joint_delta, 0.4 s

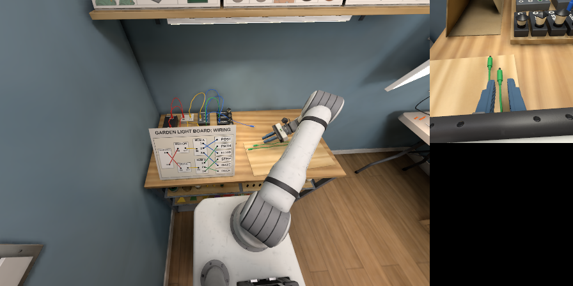R joints 40 65 79 37 85 25, 527 -212 57, -8 84 -53, 100 9 0, 19. Torso joints 520. Base. Camera -3 144 772, 59 -4 -80, -7 -100 0

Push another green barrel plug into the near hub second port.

R479498560528445472500 B500500500
